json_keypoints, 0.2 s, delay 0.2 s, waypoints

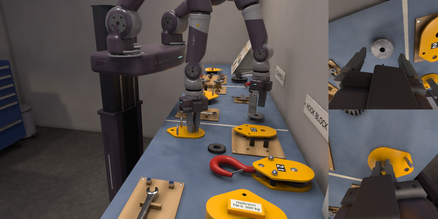R 304 -119 923, 1 0 -100, -71 -71 0, 15. L 487 128 961, 1 0 -100, -18 -98 0, 94. Base. Camera 636 -892 1301, -48 81 -34, 86 50 -2
{"right": {"points": [303.2, -119.1, 1043.4, 316.3, -106.6, 923.5, 291.2, -131.6, 923.3]}, "left": {"points": [485.9, 128.3, 1080.6, 477.1, 72.0, 960.6, 497.2, 184.2, 960.7]}, "base": [0.0, 0.0, 0.000]}

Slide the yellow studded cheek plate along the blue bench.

{"right": {"points": [304.6, -117.8, 1047.7, 314.6, -107.6, 927.7, 295.7, -127.8, 927.6]}, "left": {"points": [485.7, 128.0, 1081.6, 476.9, 71.7, 961.6, 497.0, 183.9, 961.6]}, "base": [0.2, 0.1, 0.000]}
